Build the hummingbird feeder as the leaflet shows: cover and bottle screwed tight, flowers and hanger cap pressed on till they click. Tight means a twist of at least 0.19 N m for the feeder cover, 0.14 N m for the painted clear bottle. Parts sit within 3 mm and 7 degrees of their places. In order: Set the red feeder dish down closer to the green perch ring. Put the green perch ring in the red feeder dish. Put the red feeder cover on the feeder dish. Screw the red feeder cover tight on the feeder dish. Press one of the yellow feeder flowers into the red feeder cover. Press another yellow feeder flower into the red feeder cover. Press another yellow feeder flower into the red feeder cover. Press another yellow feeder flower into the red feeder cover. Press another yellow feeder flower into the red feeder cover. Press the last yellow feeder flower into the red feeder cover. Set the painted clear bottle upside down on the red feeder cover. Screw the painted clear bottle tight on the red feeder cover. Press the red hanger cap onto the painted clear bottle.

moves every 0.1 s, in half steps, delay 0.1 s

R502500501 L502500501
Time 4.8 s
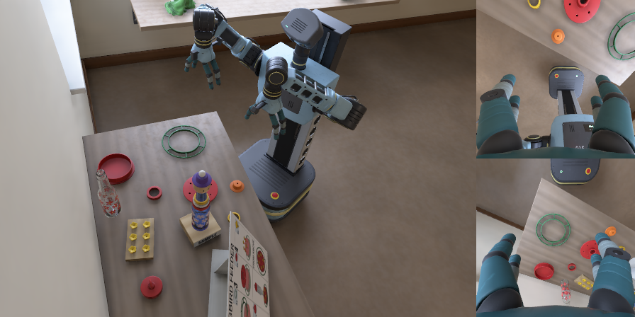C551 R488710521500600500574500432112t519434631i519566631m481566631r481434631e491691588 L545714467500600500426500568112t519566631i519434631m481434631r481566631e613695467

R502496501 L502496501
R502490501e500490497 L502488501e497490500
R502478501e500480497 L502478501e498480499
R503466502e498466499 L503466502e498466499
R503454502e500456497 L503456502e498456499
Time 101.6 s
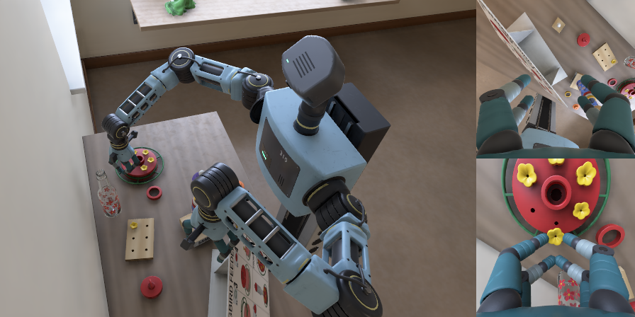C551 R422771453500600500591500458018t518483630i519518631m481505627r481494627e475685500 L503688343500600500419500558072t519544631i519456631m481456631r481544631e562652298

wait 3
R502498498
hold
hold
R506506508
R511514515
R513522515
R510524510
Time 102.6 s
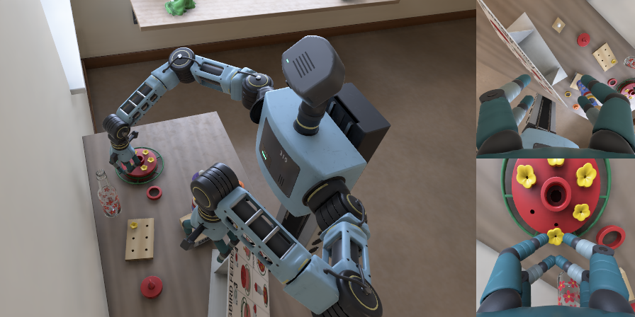C551 R423773454500600500591500458018t518483630i519518631m481505627r481494627e475686501 L503688343500600500419500558072t519544631i519456631m481456631r481544631e562652298

R505522503
R502518500
hold
hold
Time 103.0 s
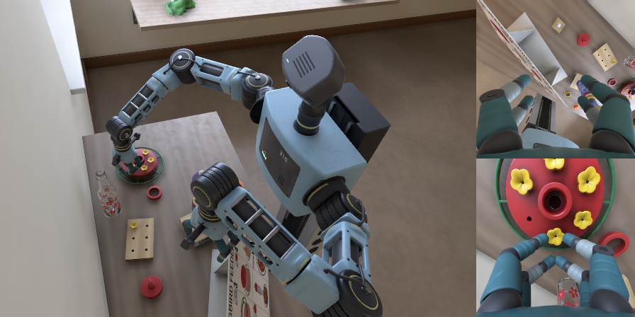C551 R424777456500600500591500458018t518483630i519518631m481505627r481494627e475687501 L503688343500600500419500558072t519544631i519456631m481456631r481544631e562652298

hold
R502508500
R502514500
R502520500
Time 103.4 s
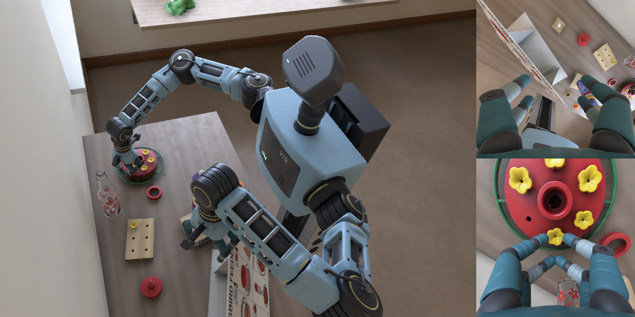C551 R424777455500600500591500458018t518483630i519518631m481505627r481494627e475687501 L503688343500600500419500558072t519544631i519456631m481456631r481544631e562652298

R503522503
hold
hold
Rt500515495i500478491
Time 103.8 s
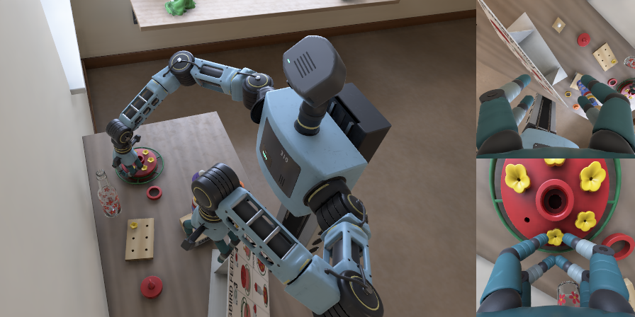C551 R424779455500600500591500458018t518483630i519517630m481505627r481494627e475688500 L503688342500600500419500558072t519544631i519456631m481456631r481544631e562652298

R502512502
hold
hold
hold
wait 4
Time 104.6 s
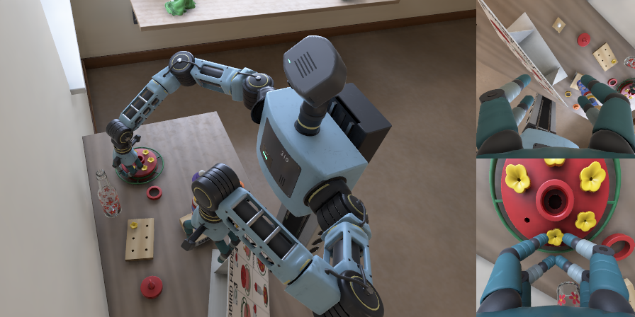C551 R424779455500600501591500458018t518483630i519517630m481505627r481494627e475688500 L503688342500600500419500558072t519544631i519456631m481456631r481544631e562652298

R502510502t500509497i500486495m500494497r500506497
R502506502t500502500i500498500m500499500r500501500
R502504502t500498500i500502500m500502500r500498500
R502500500t500496500i500504500m500504500r500496500
R502496500t500492500i500507500m500511501r500490501
R504486501t500491501i500509501m500514503r500487503
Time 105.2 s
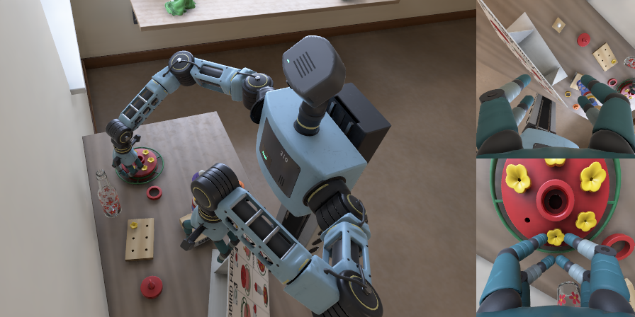C551 R424779456500600501591500458023t518481630i519520630m481508627r481491627e475688500 L503688343500600500419500558072t519544631i519456631m481456631r481544631e562652298

R507466495t500491501i500508501m500514503r500488503
R517450481500496500500t500498500i500502500m500510502r500491502
R541456448500488500500t500501500i500499500m500506501r500494501e498478500
R569474411500480500500r500496501e489484483
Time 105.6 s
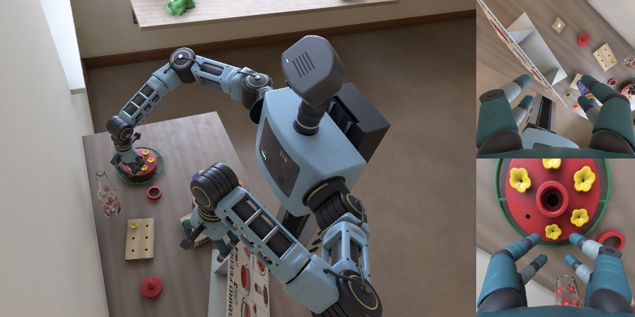C551 R426773453500600500592500460038t518473631i519527631m481523630r481477630e476686502 L503688343500600500419500558072t519544631i519456631m481456631r481544631e562652298

R590490383500474500500m500502501e479490465
R597496372500472500500t500501500
R589498370498470498500
R574498371498470498500
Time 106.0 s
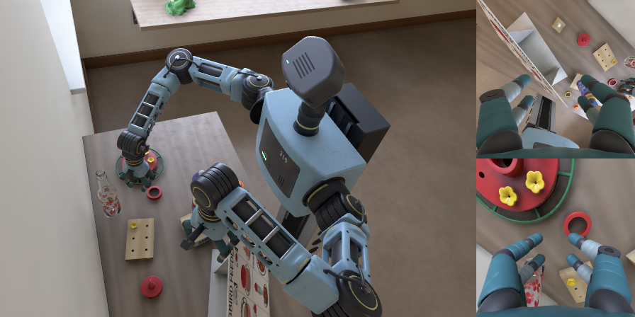C551 R439771434499600501596501473035t518474631i519526631m481525631r481475631e473684497 L503688343500600500419500558072t519544631i519456631m481456631r481544631e562652298

R546498371498470498500
R517500373498472500500
R483498377498474500500
R462498389498476500500
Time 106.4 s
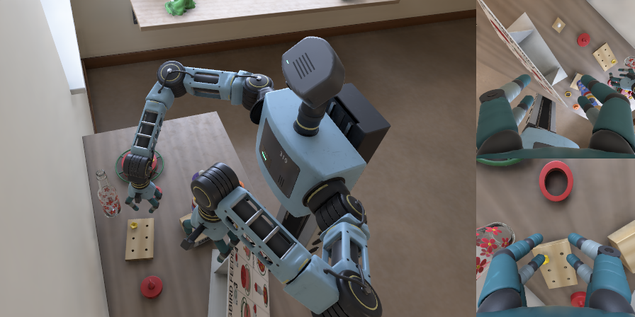C551 R446771412500600500600500491035t518474631i519526631m481525631r481475631e468686482 L503688343500600500419500558072t519544631i519456631m481456631r481544631e562652298

R454498412500480502500
R459498437498484502500
R473498467
hold
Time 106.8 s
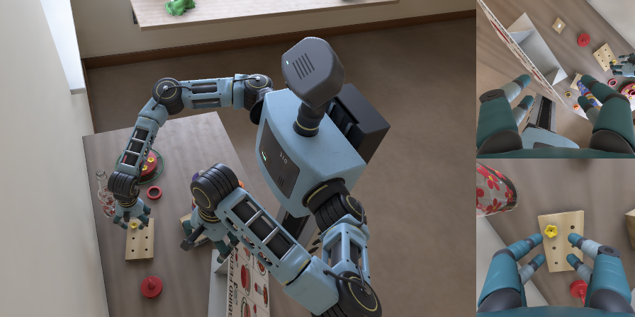C551 R439771397501600500600499502035t518474631i519526631m481525631r481475631e466689465 L503688342500600500419500558072t519544631i519456631m481456631r481544631e562652298

R496498499
R500500502500500502500
hold
R502502502
R502518502
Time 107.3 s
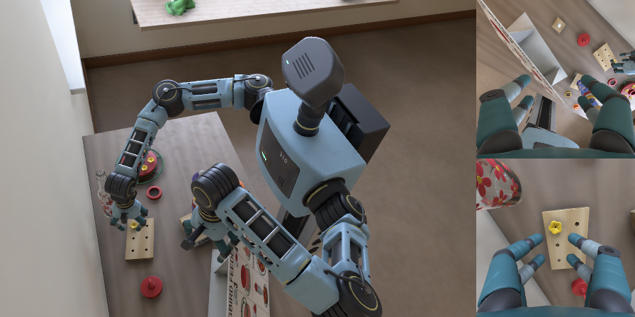C551 R438771396500600500600500503035t518474631i519526631m481525631r481475631e466690462 L503688342500600500419500558072t519544631i519456631m481456631r481544631e562652298

R502536502
R502546500500498500500
R502544500
R502538500
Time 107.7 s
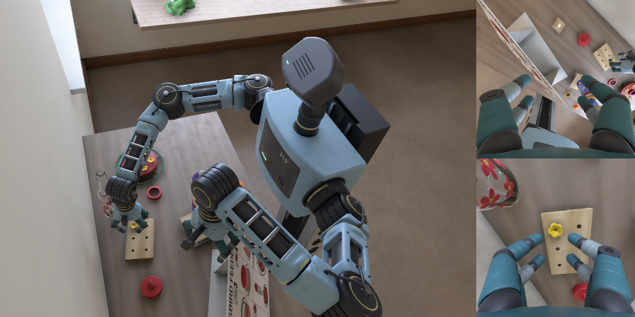C551 R438776396501600500600499504035t518474631i519526631m481525631r481475631e467692461 L503688342500600500419500558072t519544631i519456631m481456631r481544631e562652298

R502532502500500502500
R502520502
hold
hold
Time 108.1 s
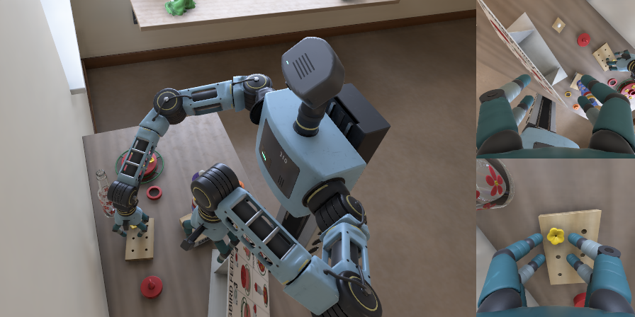C551 R438782396500600500600500504035t518474631i519526631m481525631r481475631e468695460 L503688342500600500419500558072t519544631i519456631m481456631r481544631e562652298

hold
Rt500506500i500495500m500493500r500505500
Rt500505500i500496500m500496499r500503500
Rt500505499i500492499m500492498r500508499
Rt500504500i500496500m500495500r500504500
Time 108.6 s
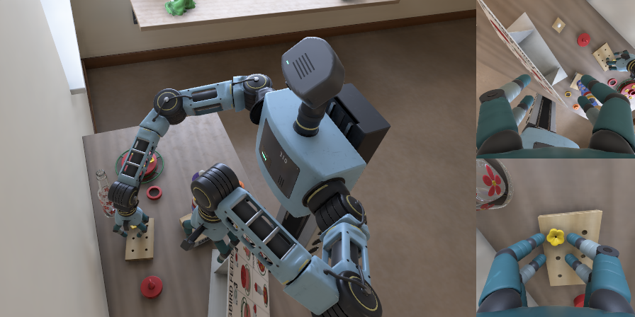C551 R438782396500600500600500504028t518478631i519523631m481522631r481478631e468695460 L503688342500600500419500558072t519544631i519456631m481456631r481544631e562652298

Rt500504500i500496500r500504500
Rt500499501i500501501m500497501r500504501
Rt500498500m500497500
Rt500504499i500495499m500495499r500504499
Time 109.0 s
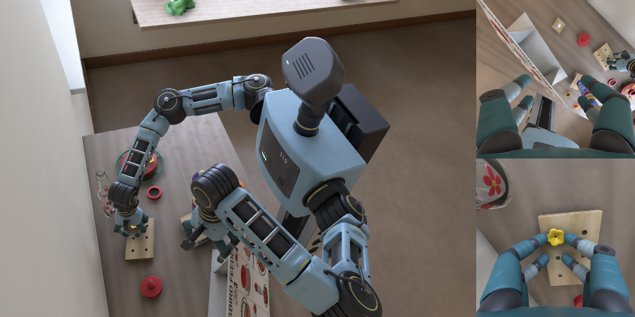C551 R438782396500600500600500504023t518481631i519520631m481517631r481483631e468695460 L503688342500600500419500558072t519544631i519456631m481456631r481544631e562652298

Rt500511497i500485495m500487495r500512495
Rt500516495i500478491m500480491r500519491
Rt500515494i500477490m500482491r500517491
Rt500515494i500476489r500512494
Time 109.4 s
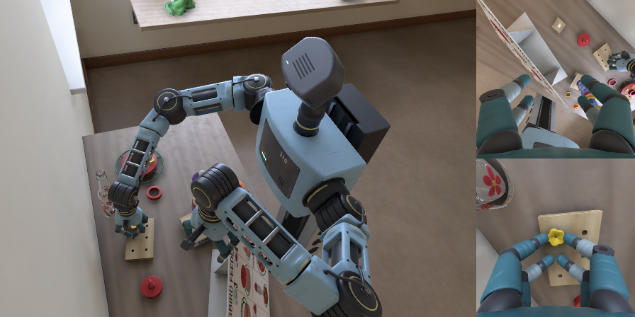C551 R438782396500600500600500504019t518483631i519518631m481506628r481493628e468695460 L503688342500600500419500558072t519544631i519456631m481456631r481544631e562652298

hold
Ri500475489
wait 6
R502484502
R502468502
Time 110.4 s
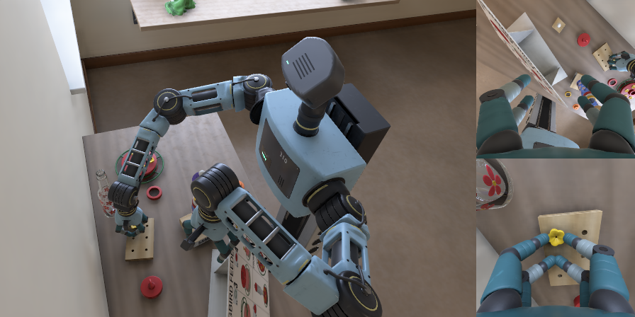C551 R438782396500600500600500504018t518484630i519518631m481505627r481494627e468695460 L503688342500600500419500558072t519544631i519456631m481456631r481544631e562652298

R502444502
R504430509500502500500e493458521
R516430537500516500500
R534444569500534500500
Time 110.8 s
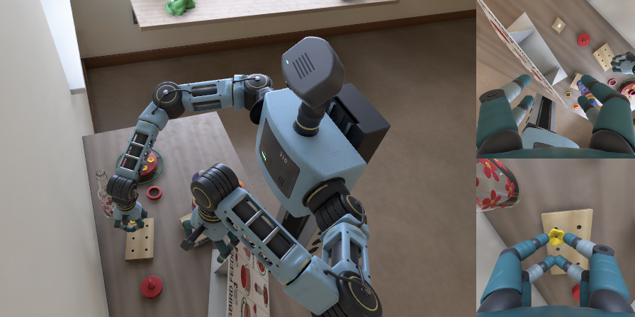C551 R438773397499600500600501503018t518484630i519518631m481505627r481494627e467691462 L503688342500600500419500558072t519544631i519456631m481456631r481544631e562652298

R546468603500552498500
R546486623500562498500
R525498633500568498500
R497500633500570498500
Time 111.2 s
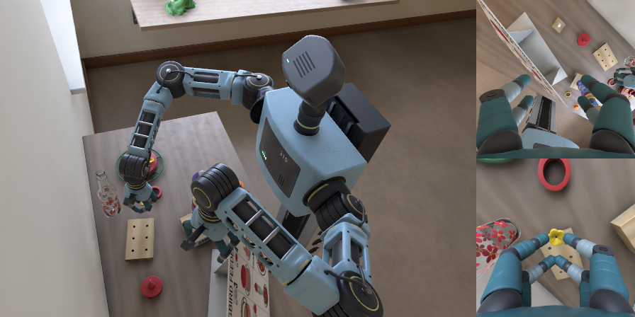C551 R445767414499600500596501474018t518484630i519518631m481505627r481494627e467685479 L503688343500600500419500558072t519544631i519456631m481456631r481544631e562652298

R461500628500570498500
R431500624500570498500
R413500622500570498500
R407500620500570498500e519496535
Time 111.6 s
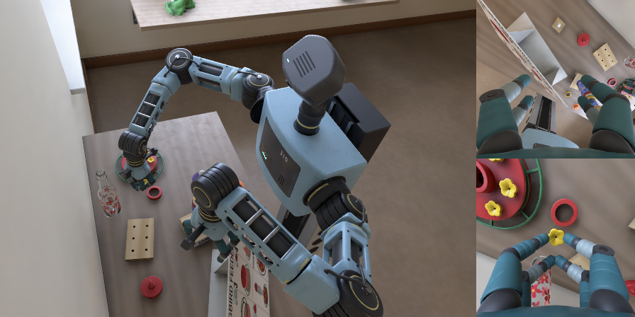C551 R438768436499600499578500437018t518484630i519518631m481505627r481494627e473684497 L503688343500600500419500558072t519544631i519456631m481456631r481544631e562652298

R405500622502570498500
R405500620502570500500
R411500611502566500500
R423504597502558502500
